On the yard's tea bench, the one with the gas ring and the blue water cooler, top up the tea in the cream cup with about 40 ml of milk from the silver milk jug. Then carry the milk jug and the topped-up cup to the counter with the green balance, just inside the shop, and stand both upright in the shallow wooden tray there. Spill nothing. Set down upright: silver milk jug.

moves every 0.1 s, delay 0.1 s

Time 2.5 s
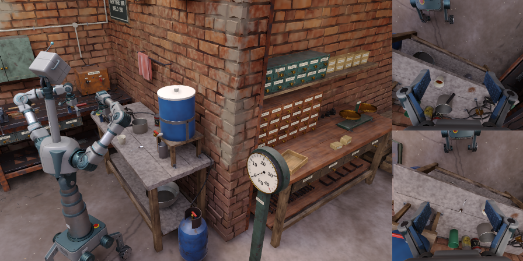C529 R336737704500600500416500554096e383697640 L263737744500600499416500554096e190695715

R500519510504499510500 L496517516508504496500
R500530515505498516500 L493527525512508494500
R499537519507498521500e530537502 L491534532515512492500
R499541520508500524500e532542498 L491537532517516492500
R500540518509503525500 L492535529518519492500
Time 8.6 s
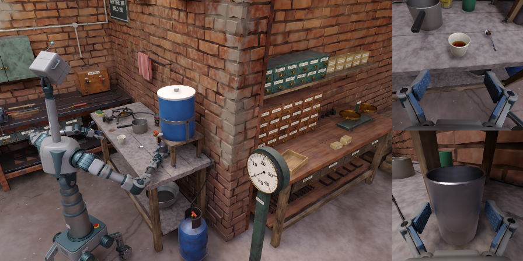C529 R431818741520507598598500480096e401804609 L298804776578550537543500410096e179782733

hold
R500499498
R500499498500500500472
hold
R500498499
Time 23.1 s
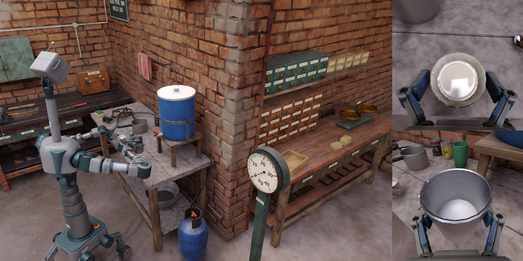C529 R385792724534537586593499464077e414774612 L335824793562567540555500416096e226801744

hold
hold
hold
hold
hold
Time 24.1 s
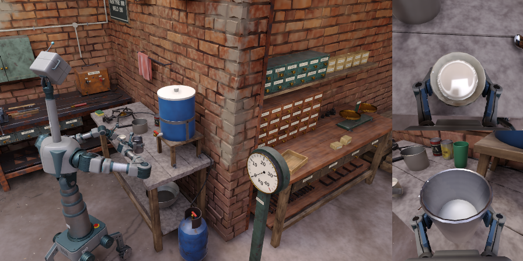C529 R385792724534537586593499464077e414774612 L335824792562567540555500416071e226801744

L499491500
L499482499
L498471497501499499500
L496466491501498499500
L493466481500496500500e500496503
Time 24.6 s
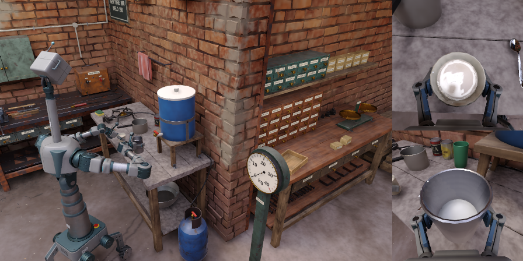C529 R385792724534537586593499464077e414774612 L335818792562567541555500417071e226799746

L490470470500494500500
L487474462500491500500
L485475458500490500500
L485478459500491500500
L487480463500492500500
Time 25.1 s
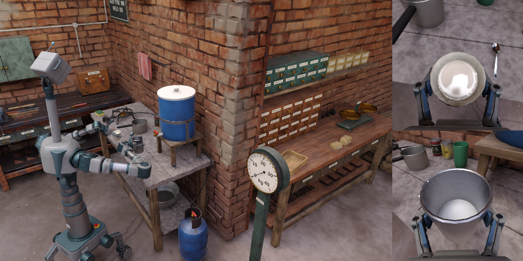C529 R385792724534537586593499464077e414775612 L329803776556567549565500424071e224798746

L490485472499494500500
L493490481499495500500e509503499
L497494490
hold
L499498499
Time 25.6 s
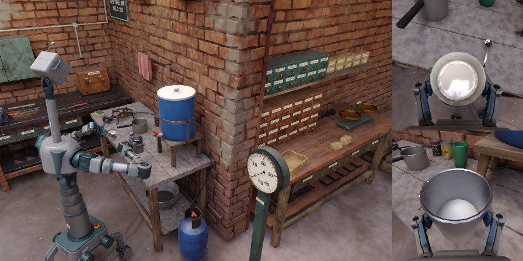C529 R385792724534537586593499464077e414775612 L324796763551567554573500432071e227798746

hold
hold
hold
hold
hold
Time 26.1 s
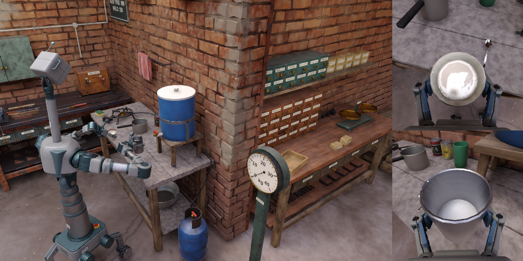C529 R385792724534537586593499464077e414775612 L324797763551567554573500432071e227798746

hold
hold
B499499500
B498496500
B497492500
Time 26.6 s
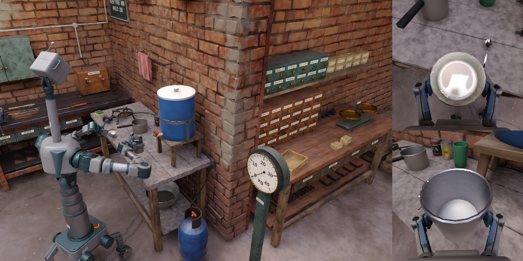C529 R385792724534537586593499464077e414775612 L324797763551567554573500432071e227798746

L500497498501500500500 B495487500
B492483500
L502497496 B490479500
B489476500
B488472500
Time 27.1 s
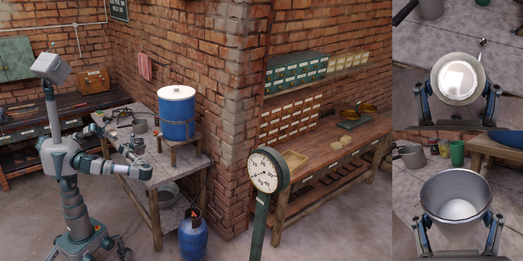C529 R389792717534537586593499464077e418775605 L328797757551567554573500432071e232798739

B486468500
B484465501
B482462501
B481458500
B480455500
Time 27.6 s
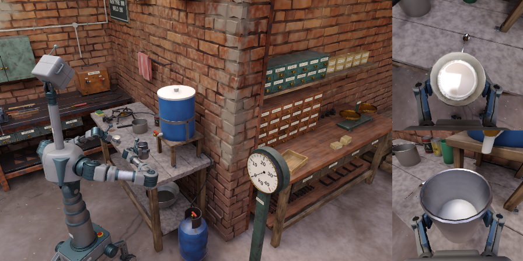C529 R399792701534537586593499464077e429775588 L339797740551567555573500432071e243798723

B478452500
B477449500
B476446500
B475444500
B473442500
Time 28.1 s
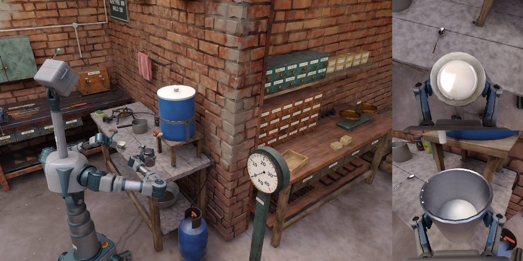C529 R415792676534537586593499464077e445775564 L355797715551567555573500432071e259798698

B473440500
B472437501
B471436501
B470435500
B470434500
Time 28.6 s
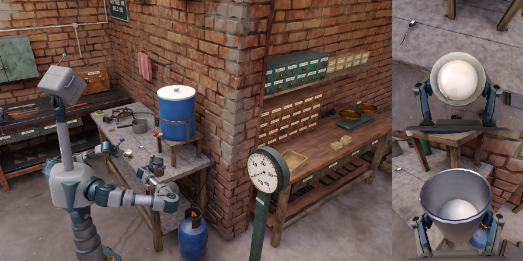C529 R435792646534537586593499464077e465775533 L374797685551567555573500432071e278798667

B470433500
B470432500
B470432500
B469432501
B469432501
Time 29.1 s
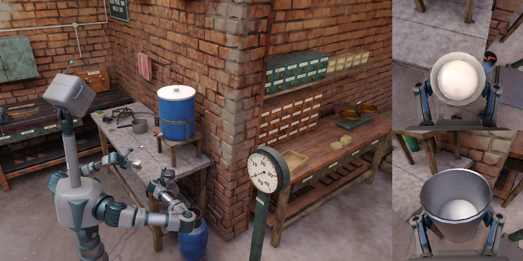C529 R457792611534537586593499464077e487775499 L397797651551567555573500432071e300798633

B469432500
B469433500
B470433500
B471434500
B471436500
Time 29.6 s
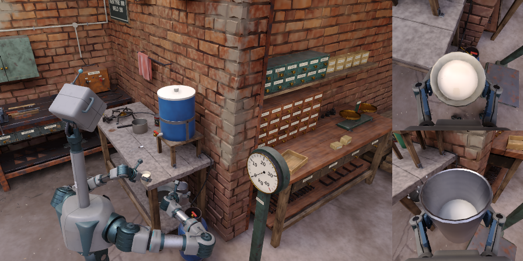C529 R479792577533537587593499464077e509775465 L418796616551567555573500432071e322798598

B471438500
B472439500
B474441501
B475443501
B476446500
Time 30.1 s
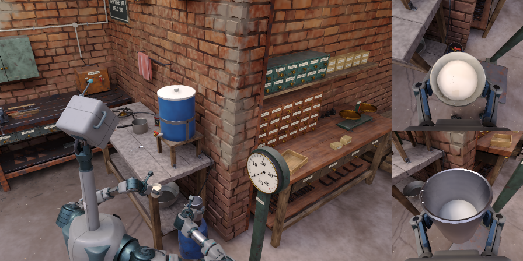C529 R499792546533537587593500464077e529775434 L439796585551567555573500432071e342798567

B477449500
B478451500
B479454500
B480457500
B482461500
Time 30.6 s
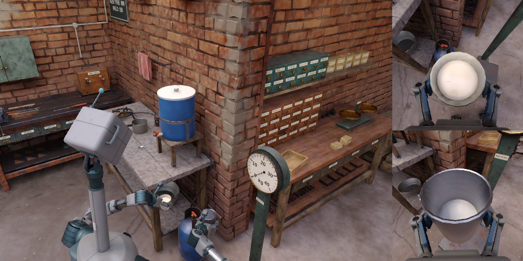C529 R516792520533537587593500464077e546775409 L455797559551567555573500432071e358798541

B484464500
B485467500
B487471500
B489475500
B490479500
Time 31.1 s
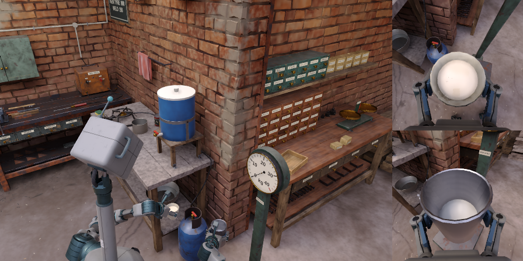C529 R528792502533537587593500464077e557775391 L467797541550567555573500432071e370798524

B492483500
B494487500
B496491500
B498494500
B499497501
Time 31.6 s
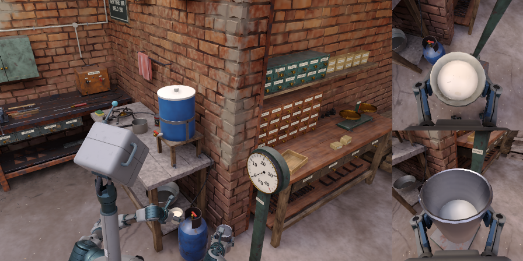C529 R533792494533537587593500464077e562775383 L472796533550567555573500432071e375798516

B500495503
B500488505
B500479508
B500472512
R505499495500500501500 B500465515
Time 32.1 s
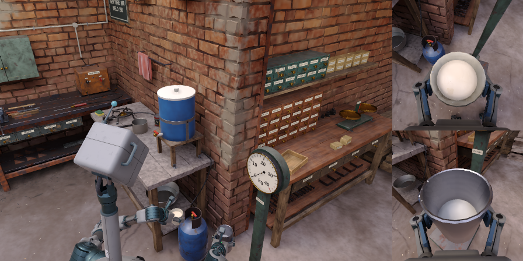C529 R534792494532537587594499466077e567775382 L473797532550567555574499433071e378798512

B500459517
B501453519
B501448522
B501444524
B501440525
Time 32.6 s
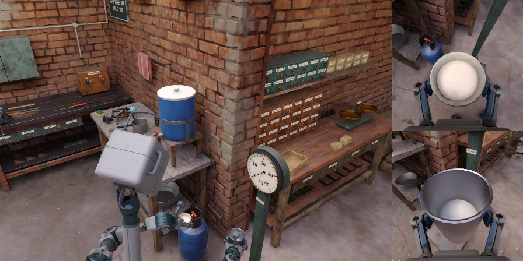C529 R549792488526538589596499472077e588774379 L485797522546567559579500438071e392798496

B501436527
B501432529
B502430529
B502429529
B501429530
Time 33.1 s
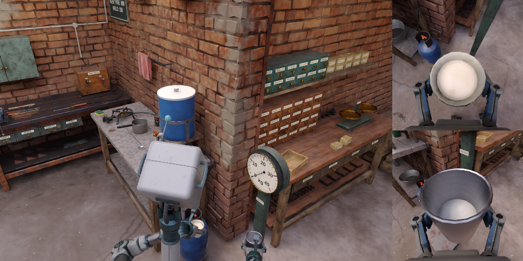C529 R570792483517538591598499482077e620774379 L503796510540566563585500447071e412798474

B501428530
B502430529
B502432529
B501435528
B501438526
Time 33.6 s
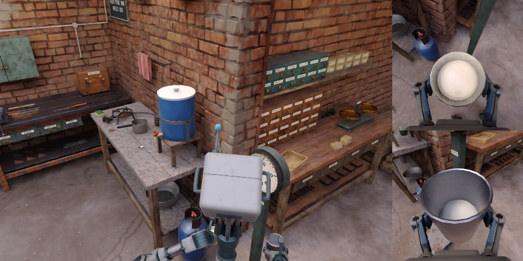C529 R594792480506538592600500494077e655774382 L524796499532567567590500457071e437798453

B501442524
B501446522
B501452520
B500458518
R497497499 B500464515
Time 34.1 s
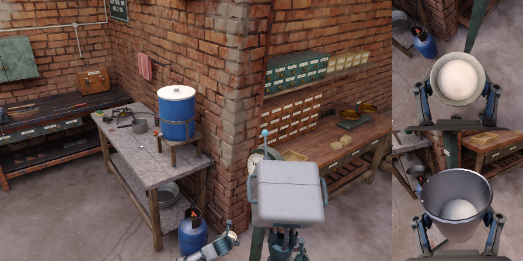C529 R613792479498538593600500503077e682775388 L542796492526567570594500465071e459798438

B500471512
B500478509
B500485506
B500492503
hold
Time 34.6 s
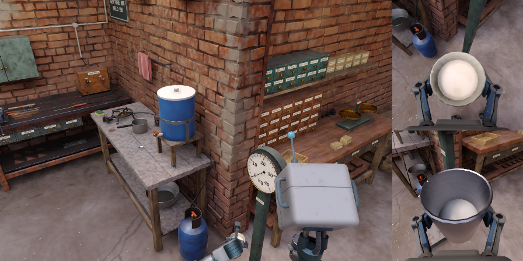C529 R622792479494538592600500507077e695775391 L550796489523567571595500469071e469798432

hold
hold
hold
hold
R501498498
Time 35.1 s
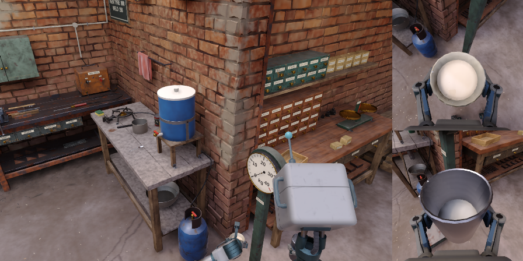C529 R621792479494538592600499507077e695775391 L550797489523567571595500469071e470798432

B501498500
B502494501
B504487503
B506480504
B508473505
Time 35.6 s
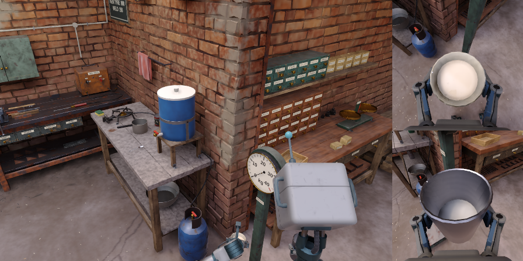C529 R623792480494538592600499507077e698775392 L551797490523566571595500470071e473798432

B510466506
B512460507
B514455508
B516451510
B517447511
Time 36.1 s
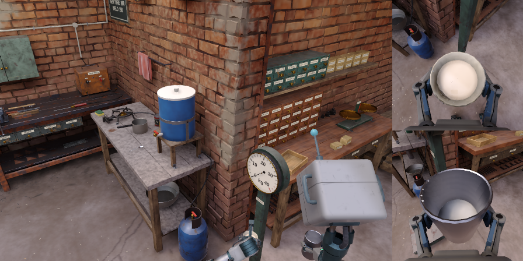C529 R641792485491538592600499510077e718774397 L569797492521567572596500472071e492798434

B518443511
B519439511
B520436512
B521433512
B521432512
